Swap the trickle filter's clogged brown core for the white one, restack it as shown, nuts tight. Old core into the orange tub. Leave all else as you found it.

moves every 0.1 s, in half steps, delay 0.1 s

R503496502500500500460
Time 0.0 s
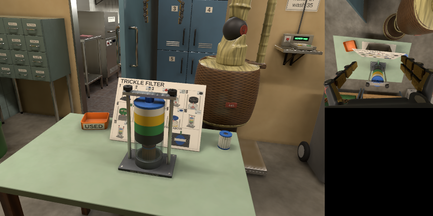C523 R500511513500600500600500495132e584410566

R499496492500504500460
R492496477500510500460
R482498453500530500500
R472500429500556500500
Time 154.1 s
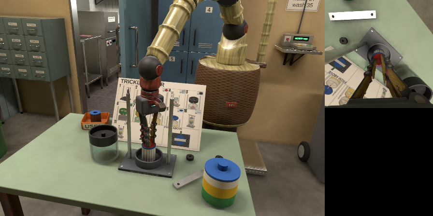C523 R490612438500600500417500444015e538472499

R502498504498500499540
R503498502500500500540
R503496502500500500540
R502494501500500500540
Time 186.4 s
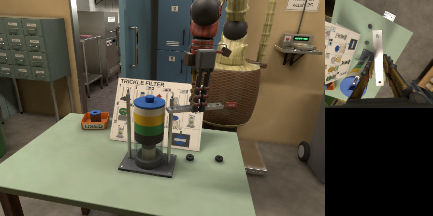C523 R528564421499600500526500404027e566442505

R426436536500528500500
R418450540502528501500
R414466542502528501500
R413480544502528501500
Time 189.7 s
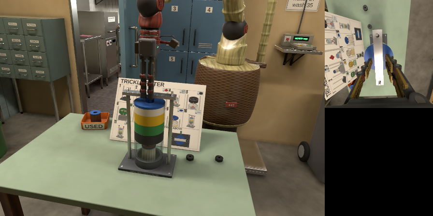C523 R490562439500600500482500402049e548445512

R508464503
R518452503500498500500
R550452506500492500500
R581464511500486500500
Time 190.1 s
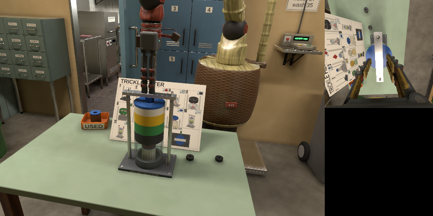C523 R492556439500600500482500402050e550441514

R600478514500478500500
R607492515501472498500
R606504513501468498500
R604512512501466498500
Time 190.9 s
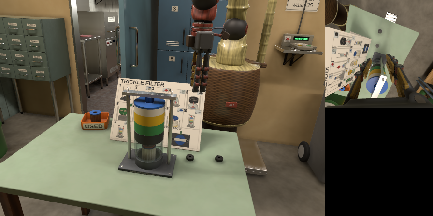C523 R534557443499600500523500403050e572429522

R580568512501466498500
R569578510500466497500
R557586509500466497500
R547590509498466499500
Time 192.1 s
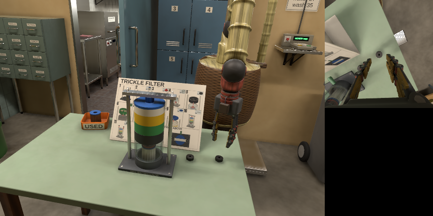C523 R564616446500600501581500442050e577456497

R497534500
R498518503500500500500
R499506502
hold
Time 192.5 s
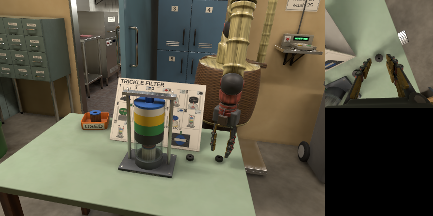C523 R563626446500600500582500443050e576464493

hold
hold
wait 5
R499508502
R500522503
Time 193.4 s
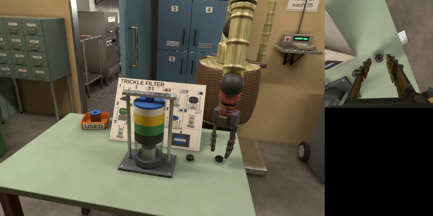C523 R563626446500600500582500443050e576464492

R500532503
R502534501
R502526501
R500514503
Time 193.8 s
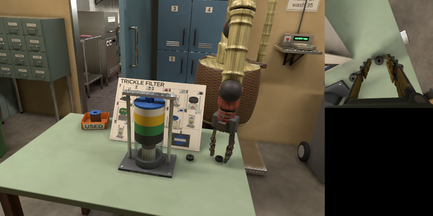C523 R563633446500600501582501443050e575469490

hold
hold
hold
hold
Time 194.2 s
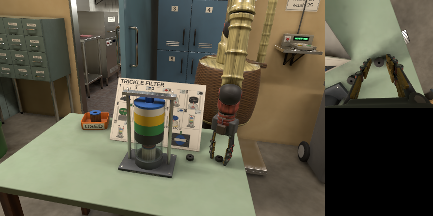C523 R563635446500600500582500443050e575471489

R502498501500500500469
hold
hold
R499496502
hold
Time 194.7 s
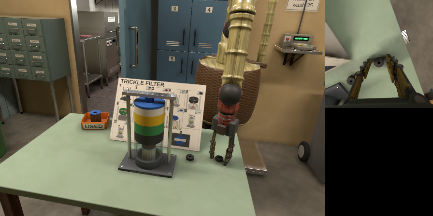C523 R564635446500600500582501443050e575471489

hold
hold
hold
hold
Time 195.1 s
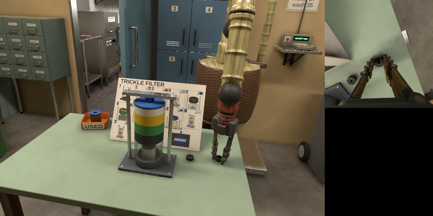C523 R563635446500600500582500443029e575471489

hold
hold
hold
hold
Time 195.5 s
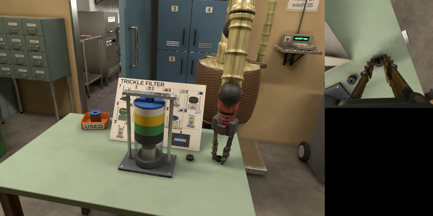C523 R563635446500600500582501443028e575471489

R500490503
R500482503
R500476500
R500476500
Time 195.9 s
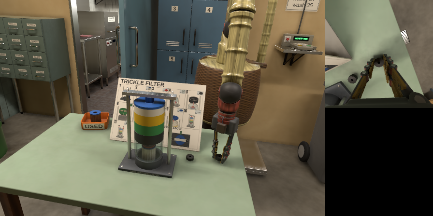C523 R563633446500600500582500443028e575470489

R500484503
R500492503
hold
hold
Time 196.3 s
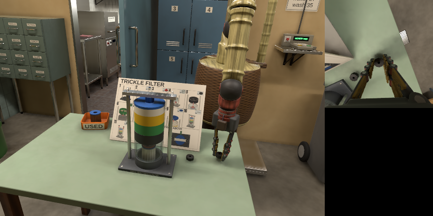C523 R563631446500600500582500443028e575468491

R500482503500496500500
R499462502500490500500
R500434500498478499500
R499414502500462500500
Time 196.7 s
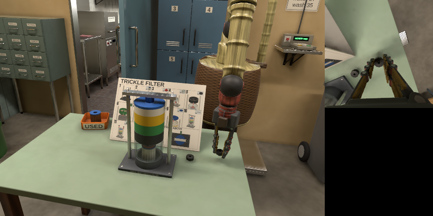C523 R563626446500600500586500448028e575465492

R496400499500442500500
R493396500503426500500
R490394497503416500500
R485396497503412500500
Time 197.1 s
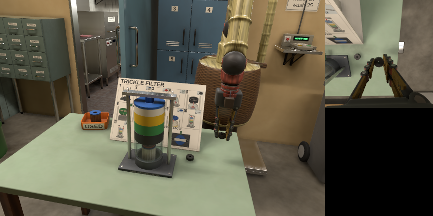C523 R562604446500600500600500493028e577450502

R482396495500410500500
R479396495500410500500
R472398495503410500500
R466400493503410500500
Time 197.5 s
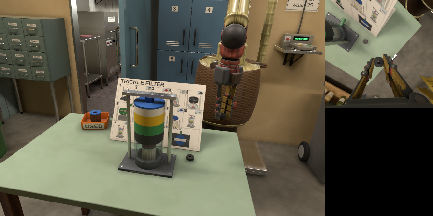C523 R558582445500600499582501557028e579437513

R458404490502410501500
R451408490500410500500
R443414487500410500500
R433422487502412501500
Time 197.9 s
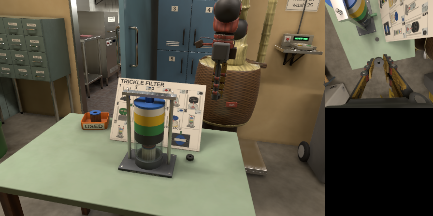C523 R549562443500600500528500596028e578430521

R421434483502412501500
R413448480500412500500
R406464480500414500500
R405476482500422500500
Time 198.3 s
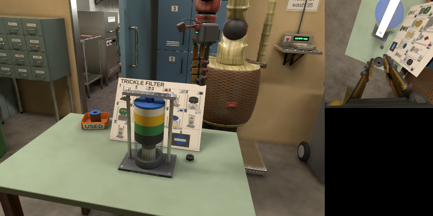C523 R531549439500600500463500593028e572428522

R409492483499442502500
R423504485499460502500
R453518491499476502500
R478526497499490502500
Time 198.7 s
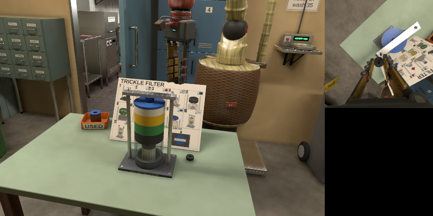C523 R512549435501600500429500571028e562434517

R496524502
R502512501
R503504502499500502500
hold
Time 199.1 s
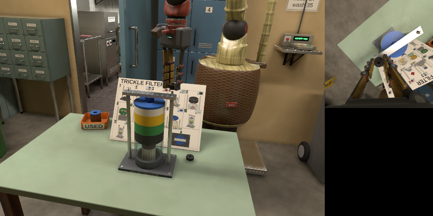C523 R510554435500600500428500569028e560437514

hold
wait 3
R505496503
hold
hold
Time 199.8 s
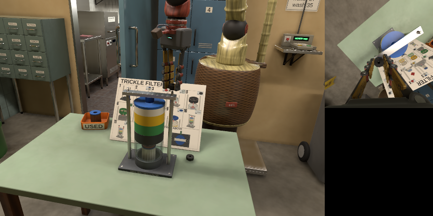C523 R510554435500600500428500569028e560437515

hold
R500502503
R498508503
R498512503
R500512503
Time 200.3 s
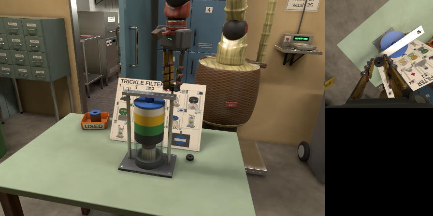C523 R510555435500600500428500569028e559437514

R503510502
R503508502500504500500
R503504502500528500500
R502502501502558501500
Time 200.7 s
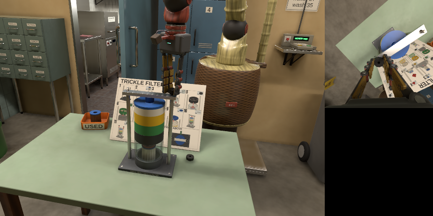C523 R510558435500600500428501570028e559438513

R502502501500586500500
R502502501500602500500
R502502501502608501500
R500502500500610500500
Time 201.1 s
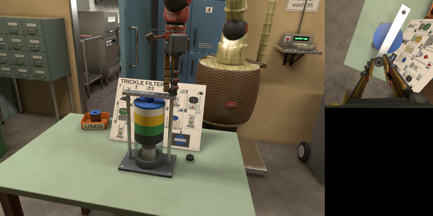C523 R510558435500600500479500598028e559438513

R500502500500610500500
R500502500502610501500
R500502500500610500500
R500502500500610500500
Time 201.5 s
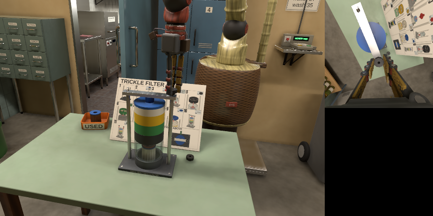C523 R510558435500600500557500582028e559439513

R498502499502610501500
R498502499500610500500
R498502499499610502500
R497502500499610502500
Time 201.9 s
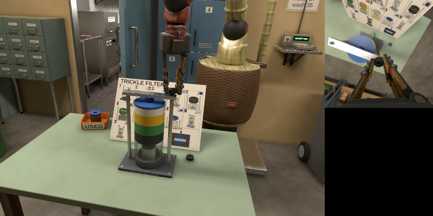C523 R510558435500600500599500514028e559439513

R497502500499612502500
R497502500499612502500
R497502500499610502500
R497502500499610502500
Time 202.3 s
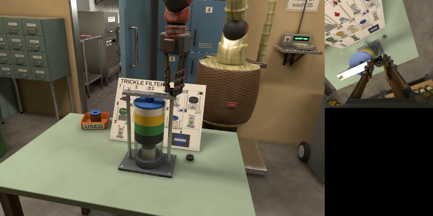C523 R510558435500600500577500437028e559439513

R496502502499610502500
R498502503499610502500
R498502503500610503500
R498502503500610503500
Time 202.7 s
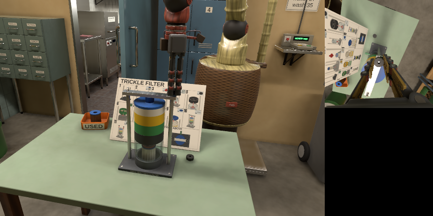C523 R511558435500600500506500400028e559438513

R498502503500610503500
R498502503500610503500
R499502504500610503500
R499502504502610501500
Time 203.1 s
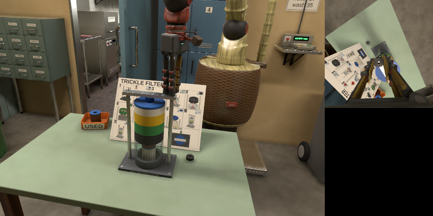C523 R510558435500600500431500427028e559438513

R499502504502610501500
R500502503502608501500
R500502503502594501500
R500502503502574501500
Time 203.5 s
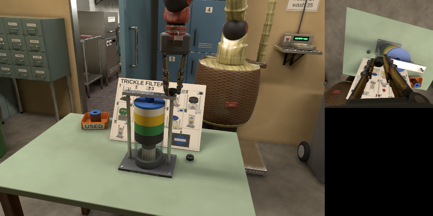C523 R510558435500600499400500501028e559438513

R502502504502544501500
hold
hold
hold
